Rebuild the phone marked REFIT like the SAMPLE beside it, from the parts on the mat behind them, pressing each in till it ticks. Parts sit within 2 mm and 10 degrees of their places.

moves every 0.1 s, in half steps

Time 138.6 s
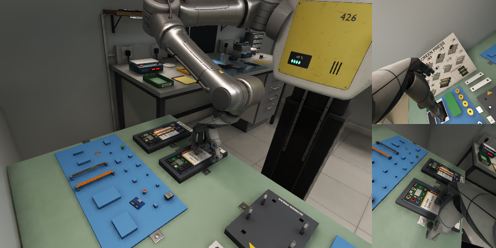C530 R519597371502596472439524576034t513515626i517582625m507547580r489543571e481505416 L562527274500600500575500566103t509510633i525388635m507387635r489387631e666502276

R499520502i499506502
Ri499508504
Ri498510504
Ri498511505
Ri498512505
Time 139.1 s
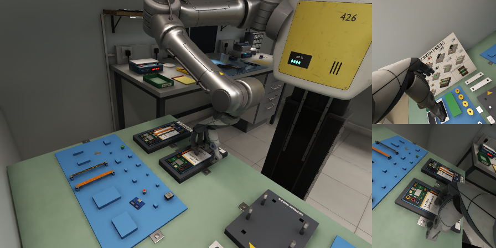C530 R519597371502596472439523576033t513515626i517581625m507547580r489543571e481506416 L562527274500600500575500566103t509510633i525388635m507387635r489387631e666502276

R500512500i498514505
R503506499i498515505
R503496497i498516505
R503488499i498516504
R498484499t501503497i499506500
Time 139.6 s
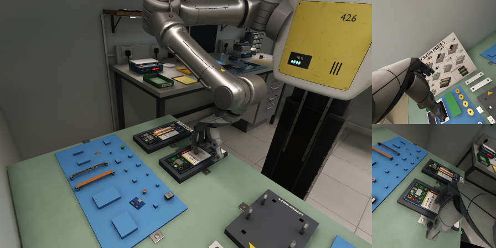C530 R520595370502596472439523575039t513515626i515592630m507547580r489543571e481504415 L562527274500600500575500566103t509510633i525388635m507387635r489387631e666502276

R482488486501498503500t502506496i501494494
R465494470506494507500t502509497i502485494
R449498455507494509500t502509498i502486496
R437498443507494509500t501505499i501489499
R430498438507492509500i501491500
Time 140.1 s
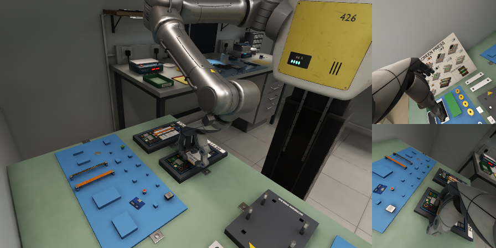C530 R507594359498597478434515574019t516526622i517574624m507547580r489543571e483502412 L562527274500600500575500566103t509510633i525388635m507387635r489387631e666502276

R430500440506492511500t500501500i501491500
R430500440506494511500t500503500
R430500438506494511500t501506500i501494499
R433502442506492511500t501508500i500497500
R438504446506492511500t501504500
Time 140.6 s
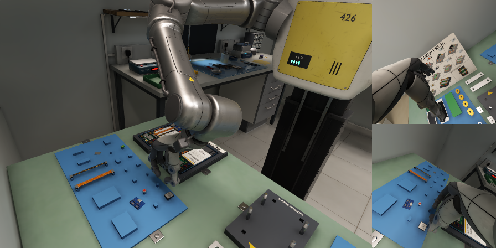C530 R489595343490598485429504570008t517533622i519565624m507547580r489543571e488502403 L562527274500600500575500566103t509510633i525388635m507387635r489387631e666502276

R451506458506494511500t501504500
R465506470504496510500t500501500i500498499
R479504483501496507500t500504499i501495498m500500498r500500499
R489502491500496506500t500502500i500499500m499500500r500500501
Ri500499500r500500501
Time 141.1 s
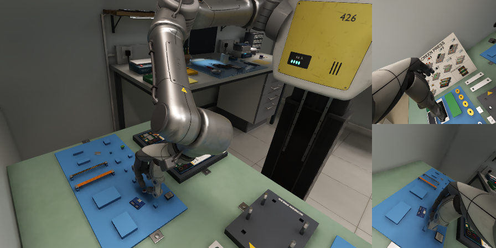C530 R481596337484598488426497567003t517536622i519563623m507547579r489543571e492504397 L562527274500600500575500566103t509510633i525388635m507387635r489387631e666502276

R499500502499500502500i499502501
Ri500502500
hold
R497500501
R488512488500502500500
R477526477500504500500
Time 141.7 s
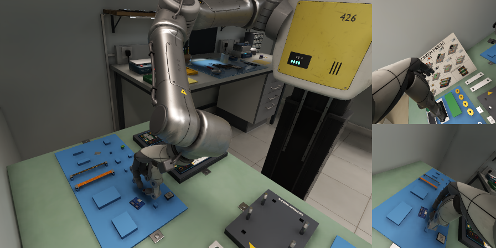C530 R480597336484598488427497568004t517536622i519565623m506547580r489543572e493505396 L562527274500600500575500566103t509510633i525388635m507387635r489387631e666502276

R484528482500504500500
R493520495
R501510503
R500504504
hold
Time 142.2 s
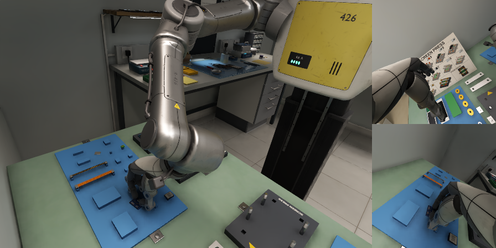C530 R478602333484598488428496569004t517536622i519565623m506547580r489543572e496510394 L562527274500600500575500566103t509510633i525388635m507387635r489387631e666502276

hold
Rt500501500i500499500
Rt501504500i500496500
hold
Rt501504500i500495500
Rt500504500i500495500
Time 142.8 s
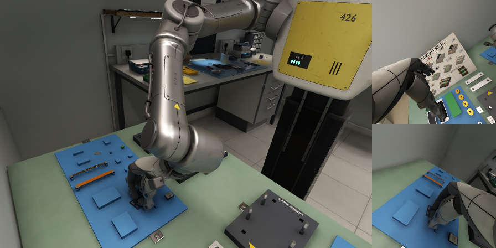C530 R477602333484598488428496569000t518540622i519562624m506547580r489543572e496510394 L562527274500600500575500566103t509510633i525388635m507387635r489387631e666502276

Rt501504500i501495500
Rt500499500i500499500
Rt500502499i500497498r500500499
Rt501506497i501494496m501500497r500500497
Rt501506498
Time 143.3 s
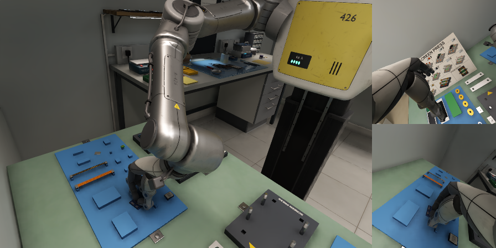C530 R477602333484598488428496569000t518541622i519560624m507547579r489543570e496510394 L562527274500600500575500566103t509510633i525388635m507387635r489387631e666502276

Rm500500496r500500497
Rm500500497r500500497
Rm500500497r500500497
Rm500500497r500500497
hold
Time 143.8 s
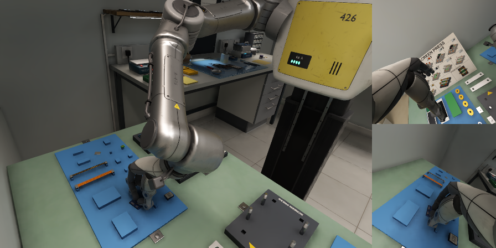C530 R477602333484598488428496569000t518541622i519560624m507547573r489544565e496510394 L562527274500600500575500566103t509510633i525388635m507387635r489387631e666502276

Rm500500497r500501497
R501494503
R501490503m500500497r500501497
R500482504
R503476508i501494497m500501498r500501498
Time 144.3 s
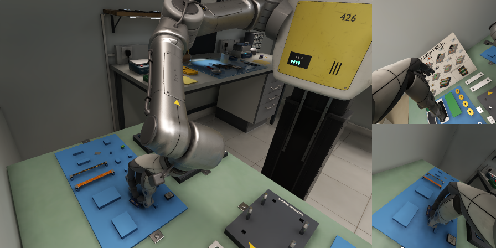C530 R477600333484598488428496569000t518541622i519560624m507547569r489545561e496508394 L562527274500600500575500566103t509510633i525388635m507387635r489387631e666502276

R516472520498502499500
R530474536499506497500
R546478556501508498500
R558482570500508500500
R563486576500506500500
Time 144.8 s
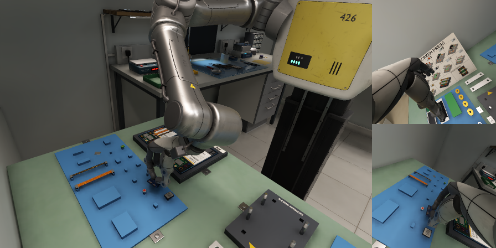C530 R488594345483598487431498573000t518541622i519560624m507548568r489546560e490502400 L562527274500600500575500566103t509510633i525388635m507387635r489387631e666502276

R566490580501508498500
R566494580503508499500
R567498578503508499500
R567500578501508498500
R569502579501508498500
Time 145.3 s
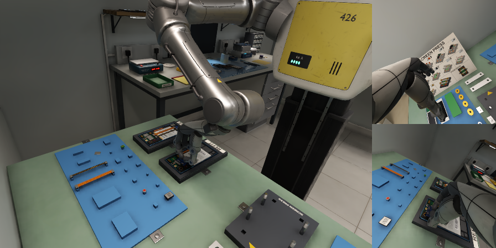C530 R506593365483598488436498577000t518541622i519560624m507548568r489546560e486501405 L562527274500600500575500566103t509510633i525388635m507387635r489387631e666502276

R566504580501508498500e505494493
R565506579503508499500e507492488
R562508574503506499500
R558512568501506498500
R543512553501508498500
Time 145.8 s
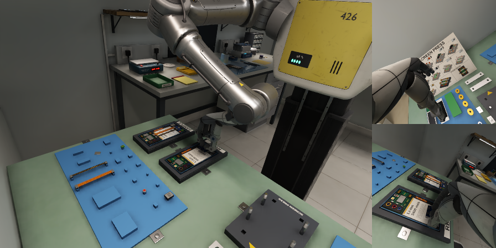C530 R522596384483598489441499580000t518541622i519560624m507548568r489546560e487503404 L562527274500600500575500566103t509510633i525388635m507387635r489387631e666502276

R527508535
R518506520501504498500
R512504514
R506502507501502498500
hold
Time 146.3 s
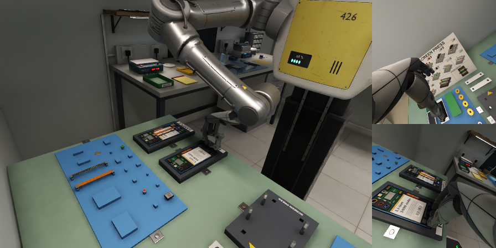C530 R525597388484598490443499582000t518541622i519560624m507548568r489546560e487506405 L562527274500600500575500566103t509510633i525388635m507387635r489387631e666502276

hold
R499504502
R497510501
R499512502
R501508503
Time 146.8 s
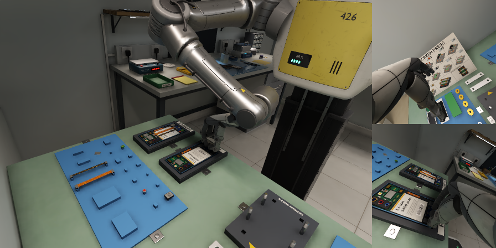C530 R525599387484598490443499582000t518541622i519560624m507548568r489546560e487508405 L562527274500600500575500566103t509510633i525388635m507387635r489387631e666502276

R501502503
Rt501505498i501496498m500501499r500501500
Rt500502499i500499499m500501500
Rt500499500i500501500m500499500r500499500
Rm500499501r500499500
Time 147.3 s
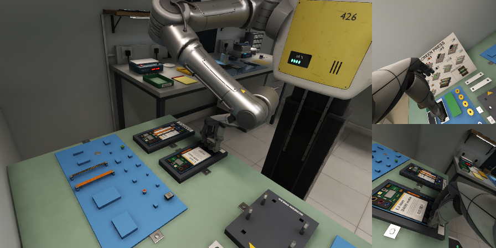C530 R525599387484598490443499582000t518541622i519560624m507548568r489546560e488508404 L562527274500600500575500566103t509510633i525388635m507387635r489387631e666502276

Rt500498500i500501500
Rt499496500i499504500m500499504r500499504
Rm500500506r500499506
Rm500500507r500498507
Rm500500503r500499506
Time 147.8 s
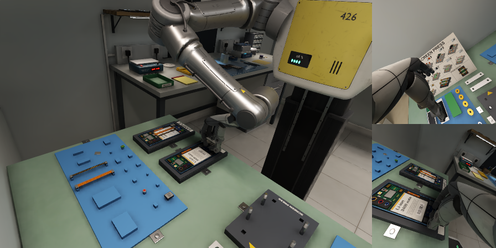C530 R525599387484598490443499582003t517537622i518565624m507547575r489543567e488508404 L562527274500600500575500566103t509510633i525388635m507387635r489387631e666502276

Rm500500502r500500505
Rm500500502
hold
Rm500500502
Rm499500502
R501492503m499500502
R499488502498500499500m500500502
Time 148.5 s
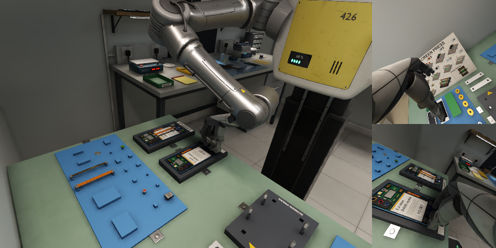C530 R525599387484598490443499582003t517537622i518565624m507547579r489544571e487508404 L562527274500600500575500566103t509510633i525388635m507387635r489387631e666502276

R502490496490496492500
R502496490480492481500
R502498490476490475500
R501500492478490476500
R502502494485494485500
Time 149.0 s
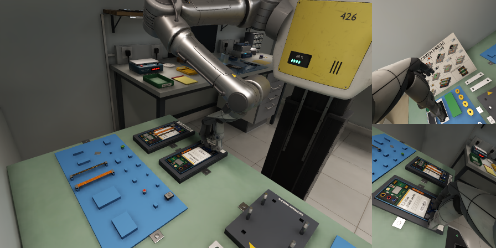C530 R526598384500597475439520577003t517537622i518565624m507546580r489544571e481504414 L562527274500600500575500566103t509510633i525388635m507387635r489387631e666502276

R500508500
R498514504
R497518507
R496522505
R497524503i499505503
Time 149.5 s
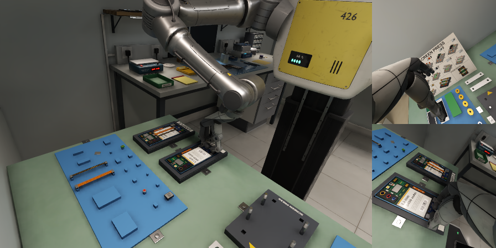C530 R525600385502596472439523576000t517537622i520559620m507546580r489544571e480505417 L562527274500600500575500566103t509510633i525388635m507387635r489387631e666502276

R500522500i498507505
R501518498i498510507
Ri497512509
Ri497514510
Ri497516511
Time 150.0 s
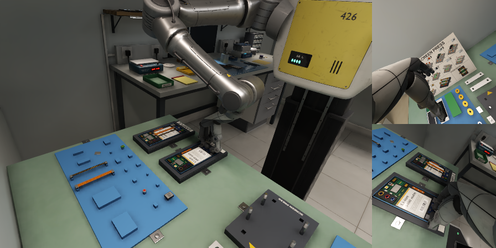C530 R525600385502596473439523576000t517537622i520558618m507546580r489544571e480506417 L562527274500600500575500566103t509510633i525388635m507387635r489387631e666502276

R502508496i496518511
R504498495i496519511
R504490495i496519509
R498486499t500499500i497518507
R475484503501502503500i498516504
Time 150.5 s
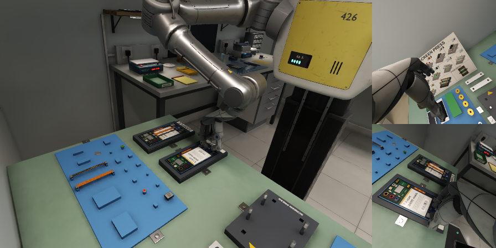C530 R525597384502596472439523576008t517536622i517574629m507547580r489544571e480504417 L562528274500600500575500566103t509510633i525388635m507387635r489387631e666502276

R450484505504502506500t500499500i499509501
R427486504508504508500i500499498
R410488503508504508500i502489496
R402492502507504509500i502488495
R401494504507504509500
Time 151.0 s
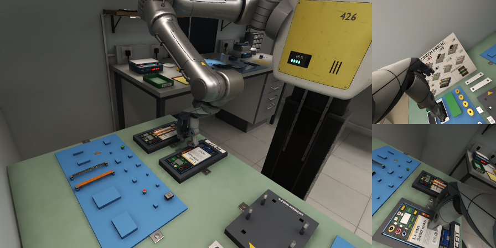C530 R503594384495598479440514579006t517536622i518569625m507547580r489544571e476497425 L562527274500600500575500566103t509510633i525388635m507387635r489387631e666502276

R399496503507504509500i501496498
R399496503507504509500i500498500e494482524
R399498503507504509500e494484519
R401500504508504508500e496492516
R403502503508504508500
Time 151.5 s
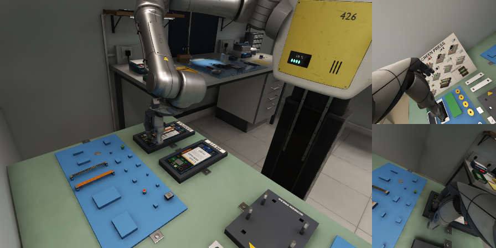C530 R476594385488598486443504582005t517536622i518566624m507547580r489544571e474492432 L562527274500600500575500566103t509510633i525388635m507387635r489387631e666501276

R412508504507504509500
R430504501505502509500
R452504501504502506500
R471502503504502506500
R483502504
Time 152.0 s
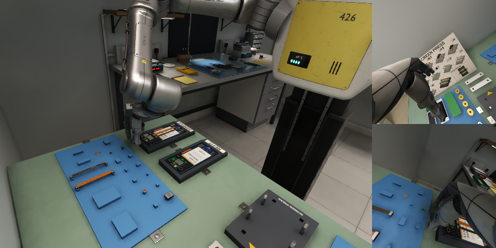C530 R461595385482598492444497583005t517536622i518566624m507547580r489544571e474493433 L562527274500600500575500566103t509510633i525388635m507387635r489387631e666502276

hold
R499500502
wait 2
R476510494500498500500
R457520489500496500500
R467520491
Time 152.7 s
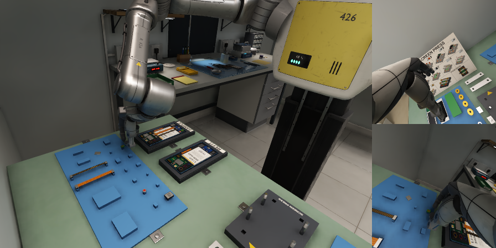C530 R456598384482598492444497582005t517536622i518566624m507547580r489544571e474495432 L562527274500600500575500566103t509510633i525388635m507387635r489387631e666502276

R488514497
R499508502
hold
R501500503
Rt500501500i500498499
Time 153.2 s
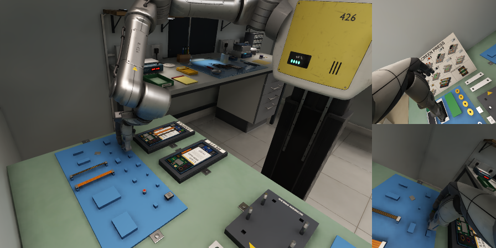C530 R454600383482598491443497582005t517536622i518566624m507547580r489544571e475497431 L562527274500600500575500566103t509510633i525388635m507387635r489387631e666502276

Rt501504501i501494500
Rt501504500
Rt501505500i501495500
Rt501505500i501494500
Rt501505500
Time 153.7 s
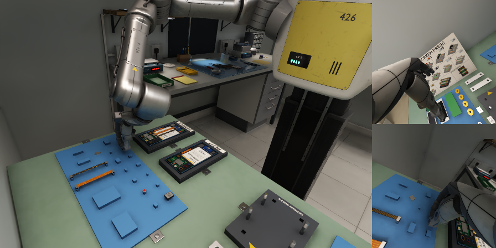C530 R454600383482598491443497582000t518541623i520559625m507547580r489544571e475497431 L562527274500600500575500566103t509510633i525388635m507387635r489387631e666502276

Rt500502500i500498500
Rt500503498i500497497
Rt501506497i501494496m500500497r500500497
hold
Rt501507498m500500496r500500497
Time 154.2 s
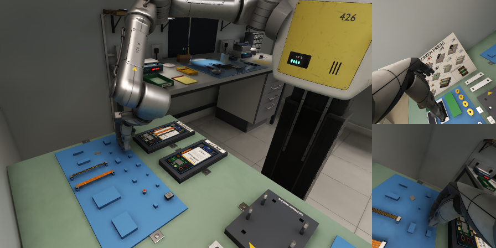C530 R454600383482598491443497582000t518541623i520559624m507547577r489544568e475497431 L562527274500600500575500566103t509510633i525388635m507387635r489387631e666502276

Rm500500497r500500497
R501492503m500500497r500500497
R506484502t501507497m500500497r500500497
R523480501
R548478500t501507497m500500497r500501497
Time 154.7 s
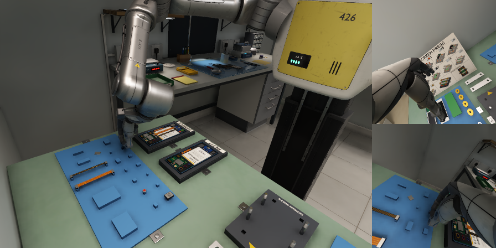C530 R457597384482598491443497582000t518542623i520559624m507547573r489544564e475495432 L562527274500600500575500566103t509510633i525388635m507387635r489387631e666502276

R574478500
R592482502t501507497m500500497r500501497
R601488501
R604492500t501507497m500501498r500501498
R604494500
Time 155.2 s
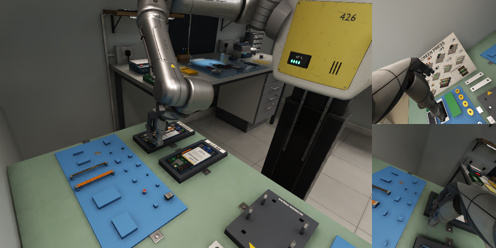C530 R482593383482598491443497582000t518542623i520559624m507547569r489546561e476494426 L562527274500600500575500566103t509510633i525388635m507387635r489387631e666502276

R603496502
R603500502
R604502500
R604504500e529528441
R603506502e535528437
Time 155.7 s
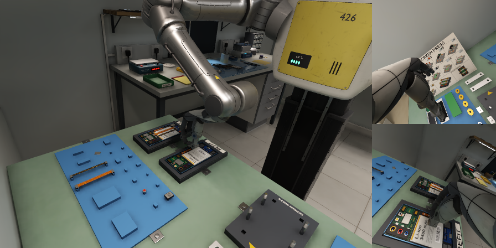C530 R509594383482598491443497582000t518542623i520559624m507548569r489546560e482499413 L562527274500600500575500566103t509510633i525388635m507387635r489387631e666502276

R597508502e537522437
R586510501e542510435
R564510503e537504448
R542510503e524510469
R525506502e512514486
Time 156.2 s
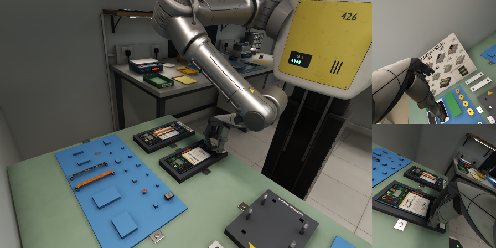C530 R527597383482598491443497582000t518542623i520559624m507548569r489546560e492503398 L562527274500600500575500566103t509510633i525388635m507387635r489387631e666502276

R514504504
R506500502
hold
hold
hold
R499504502
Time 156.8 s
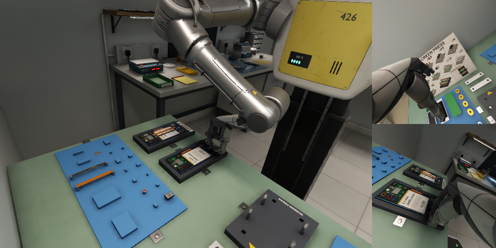C530 R528597383482598491443497582000t518542623i520559624m507548569r489546560e492504397 L562527274500600500575500566103t509510633i525388635m507387635r489387631e666502276

R499510502
R499510502
R498506504
hold
Rt501505498i501495497m500501499r500501500
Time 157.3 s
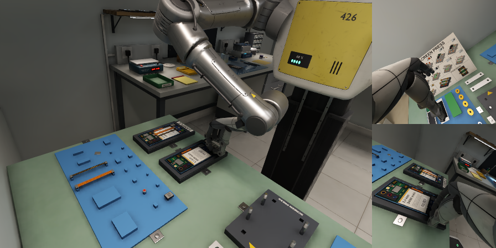C530 R528599383482598491443497582000t518542623i520559624m507548569r489546560e493505397 L562527274500600500575500566103t509510633i525388635m507387635r489387631e666502276

R501500503t500502499i500498499m500500499r500501500
Rt500499500i500501500m500499500r500499500
Rm500499501r500499500
Ri500502500
Rt500498500
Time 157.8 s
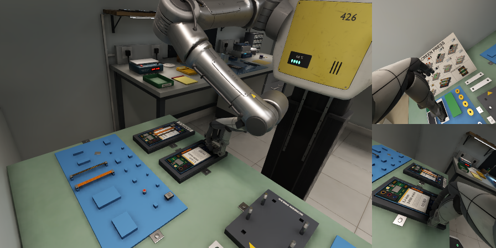C530 R528599383482598491443497582000t518541622i520561624m507547569r489546560e493506397 L562527274500600500575500566103t509510633i525388635m507387635r489387631e666502276

Rt499496500i499503500
Rt499493500i499505500m500500503r500499503
Ri499504500m500500506r500499506
Rt499495500m500500507r500497507
Rm500500507r500499506
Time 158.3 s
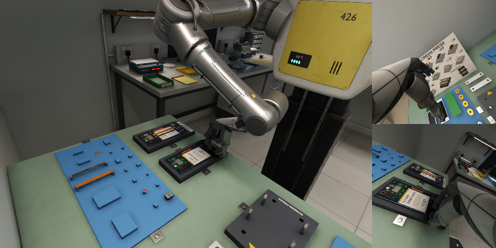C530 R528599383482598491443497582006t517535622i519566624m507547575r489543567e493506397 L562527274500600500575500566103t509510633i525388635m507387635r489387631e666502276

Rm500500505r500500505
hold
Ri500499499m499500502r500500502
Rt500500501
R499498502
R499494502t500501501
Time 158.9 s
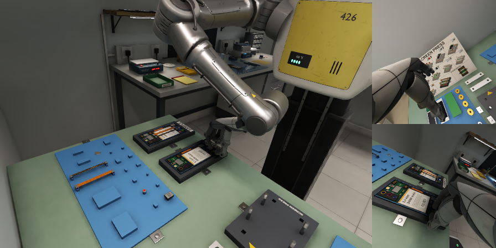C530 R528599383482598491443497582006t517534622i519565624m506547580r489543571e493505397 L562527274500600500575500566103t509510633i525388635m507387635r489387631e666502276

R501490503498500499500
R505490498492496492500t501502500
R509494493486494486500
R512498492484492482500
R511498494485492483500
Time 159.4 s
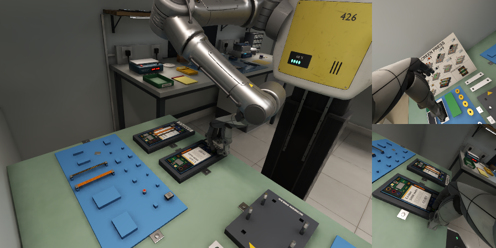C530 R530597380493598482440510579004t517536623i519565624m506547580r489543571e490503401 L562527274500600500575500566103t509510633i525388635m507387635r489387631e666502276

R508500497489496489500
R502504501495498496500
R498510504
R497514507
R497514507
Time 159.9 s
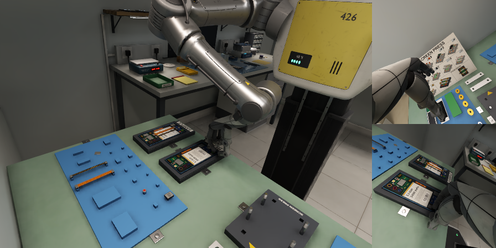C530 R531599380496598479439515578002t517536623i519562622m506547580r489543571e488504403 L562527274500600500575500566103t509510633i525388635m507387635r489387631e666502276

R498516506i499502502
Ri499504504
Ri498506505
Ri498508506
Ri497509507
Ri497511507
R503502499i497512507
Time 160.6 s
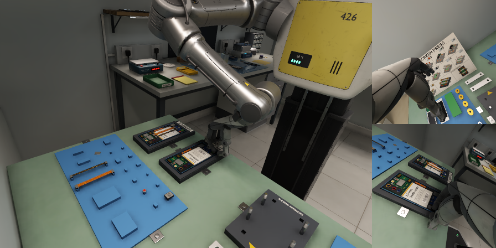C530 R530600381496598479439514578001t517536623i519560621m506547580r489543571e488504404 L562527274500600500575500566103t509510633i525388635m507387635r489387631e666502276

R503494497i497513507
R503486499
R501482498t500499500i497512505
R486480486502502501500t500497500i498511502
R473482467505502504500i500501498
